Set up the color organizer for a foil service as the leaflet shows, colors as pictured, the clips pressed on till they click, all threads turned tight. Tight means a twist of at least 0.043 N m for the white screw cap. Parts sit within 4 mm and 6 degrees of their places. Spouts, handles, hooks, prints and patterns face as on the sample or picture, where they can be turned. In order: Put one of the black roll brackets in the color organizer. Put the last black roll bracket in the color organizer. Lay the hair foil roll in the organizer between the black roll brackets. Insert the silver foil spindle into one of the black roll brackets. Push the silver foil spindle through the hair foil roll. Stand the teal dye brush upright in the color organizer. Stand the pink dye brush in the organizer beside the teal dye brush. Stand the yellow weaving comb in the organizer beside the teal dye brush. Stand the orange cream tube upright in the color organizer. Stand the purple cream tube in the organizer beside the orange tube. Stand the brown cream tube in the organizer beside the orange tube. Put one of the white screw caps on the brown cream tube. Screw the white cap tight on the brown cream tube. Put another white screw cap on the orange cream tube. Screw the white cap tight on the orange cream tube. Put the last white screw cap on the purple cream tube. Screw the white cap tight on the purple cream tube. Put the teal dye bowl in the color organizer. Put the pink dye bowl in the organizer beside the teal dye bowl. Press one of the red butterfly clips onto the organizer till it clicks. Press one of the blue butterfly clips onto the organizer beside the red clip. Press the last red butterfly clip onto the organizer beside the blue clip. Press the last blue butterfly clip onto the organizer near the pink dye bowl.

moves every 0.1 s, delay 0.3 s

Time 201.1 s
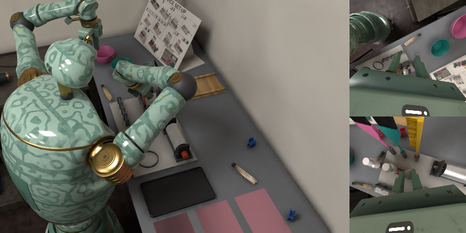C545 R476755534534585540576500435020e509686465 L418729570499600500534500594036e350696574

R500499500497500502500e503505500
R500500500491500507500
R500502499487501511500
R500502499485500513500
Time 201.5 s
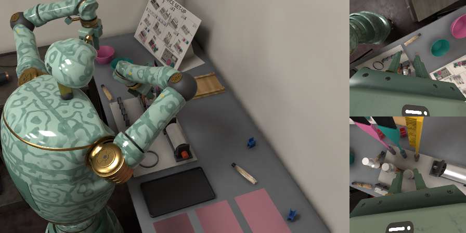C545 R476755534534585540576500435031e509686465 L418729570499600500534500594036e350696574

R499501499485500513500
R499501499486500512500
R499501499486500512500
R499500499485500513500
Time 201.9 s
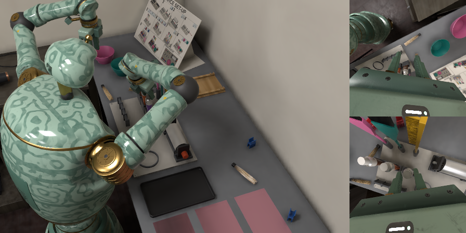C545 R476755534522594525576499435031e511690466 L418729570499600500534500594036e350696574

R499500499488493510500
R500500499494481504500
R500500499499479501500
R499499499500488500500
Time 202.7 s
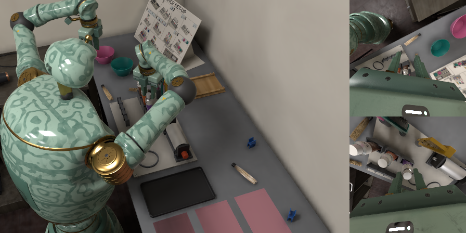C545 R475756533500600499589500454031e509694469 L418729570499600500534500594036e350696574

hold
hold
R499500499500503500500
R498501499500508499496
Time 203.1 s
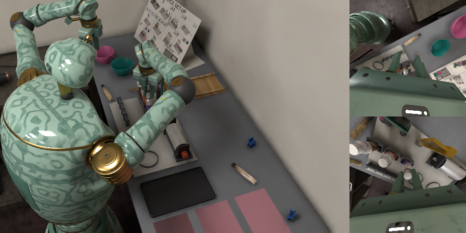C545 R475756533500600499589500454020e509694469 L418729570499600500534500594036e350696574

R497501499500522499500
R498501499500541500500
R499501499500554501500
R500501500500558500500e503510501
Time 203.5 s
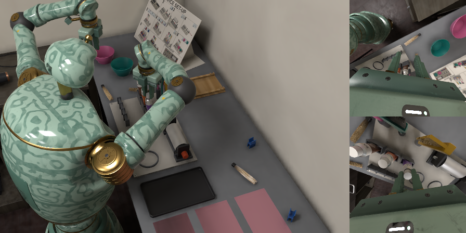C545 R475756533500600499585499447020e508694469 L418729570499600500534500594036e350696574

R499501500500558500500
R499501500500559500500
R500501500501559500500
R500501500501559500500
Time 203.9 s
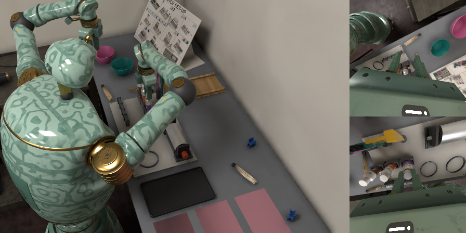C545 R475756533500600499527499404020e509695470 L418729570499600500534500594036e350696574

R500501500500558500500
R500501500500559500500
R499501500500559499500
R499501500500559499500e502511501
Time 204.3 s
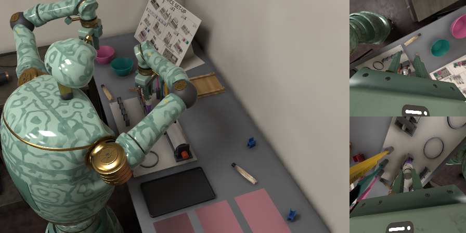C545 R475756533500600499447499415020e510698470 L418729570499600500534500594036e350696574

R500501500500559499500
R500501500501559499500
R500501500501559499500
R500501500500558500500
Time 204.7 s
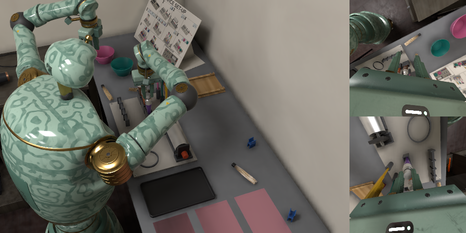C545 R474756533500600499402499483020e510701470 L418729570499600500534500594036e350696574

R501501500500558500500
R500500500500559499500e500513502
R500500499500559499500
R500500500500558500500
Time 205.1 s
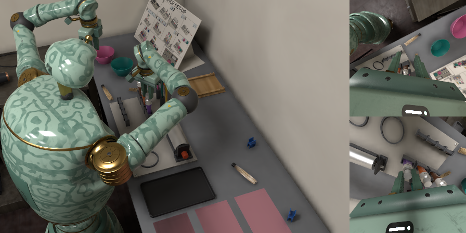C545 R474756533500600499421500561020e511705470 L418729570499600500534500594036e350696574

R500500500500558500500
R500500500500558500500
R499500499501558499500
R499500499501558499500
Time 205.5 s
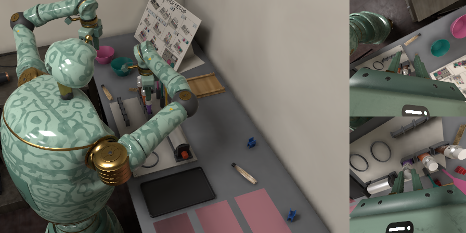C545 R475756533500600499493501600020e511710471 L418729570499600500534500594036e350696574

R500500500500546500511
R500500500500524500500
hold
hold
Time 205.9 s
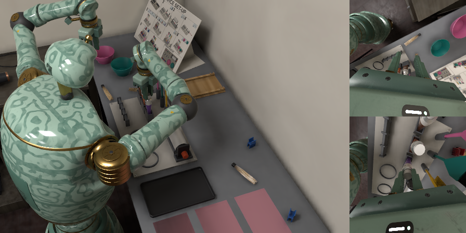C545 R474756533501600500568500573020e511714471 L418729570499600500534500594036e350696574

R500499499500487500500
R500500500500466500500e501496499
R500500500500449500500
R500500499499443500500
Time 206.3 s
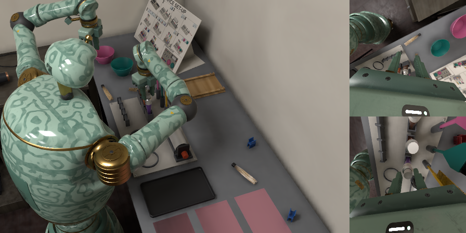C545 R474756533501600499576500565031e511715472 L418729570499600500534500594036e350696574

R500499499499443500500
R500499500500443501500
R500499500500443501500
R500499499500443500500
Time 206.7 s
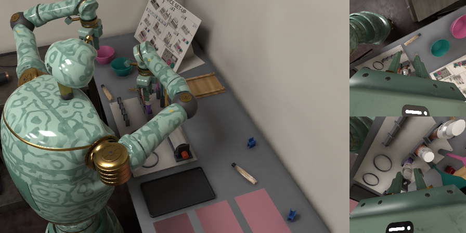C545 R475756533501600499515501599031e511712471 L418729570499600500534500594036e350696574

R499499499500443500500e500491498
R499499500500443500500
R500500500500444500500
R500499500500443500500
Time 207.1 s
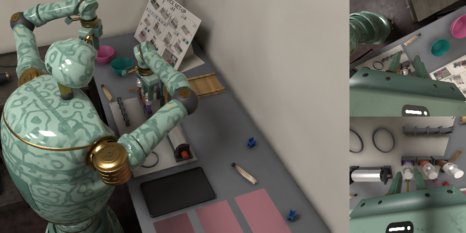C545 R475756533500600499438501578031e511707471 L418729570499600500534500594036e350696574

R500499499500442501500
R499499499500442501500
R500500499500443500500e499495500
R500500500500444500500
